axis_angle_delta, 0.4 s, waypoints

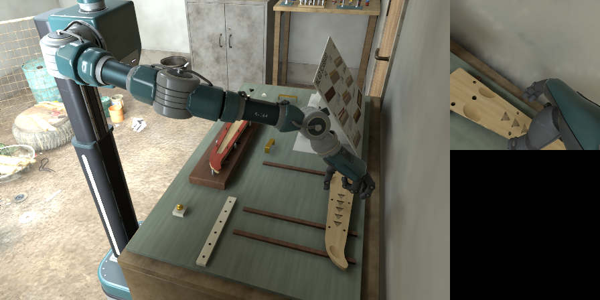R 800 -116 71, -1 0 -100, 100 -1 -1, 75, tips 15 2 125, 23 92 126, 7 92 126, -10 40 66, -21 39 59. Base. Camera 747 -844 700, -29 76 -59, 94 32 -4

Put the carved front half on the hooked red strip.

position: -0.3 -0.1 -2.7; rotation: 0.09 0.19 -0.98 0.5; gripper: 7.5; thumb: 0.0 0.0 0.0; index: 0.0 0.0 0.0; middle: 0.0 0.0 0.0; ring: 0.0 0.0 0.0; little: -0.1 0.0 -0.1
base: 0.0 0.0 0.0
